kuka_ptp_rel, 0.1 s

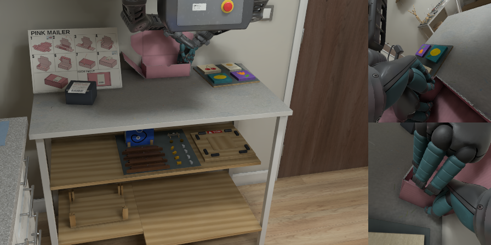R joints 56 21 -88 47 115 -45 -78, 582 -111 922, 0 0 -100, 16 99 0, 6, tips 16 37 123, 21 57 125, 5 59 124, -12 62 121. L joints 51 -1 -66 45 83 -66 -83, 520 -99 985, 5 -3 -100, 38 92 -1, 0, tips 14 -39 124, 22 -48 125, 5 -45 122, -12 -50 121. Torso joints 755. Base. Camera -1503 495 1732, 85 -25 -47, -26 -96 4

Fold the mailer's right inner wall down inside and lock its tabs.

R: GRIP(0.0)
L: PTP_REL {A1 0.03, A2 -0.15, A3 0.02, A4 -0.30, A5 0.03, A6 0.03, A7 -0.16}
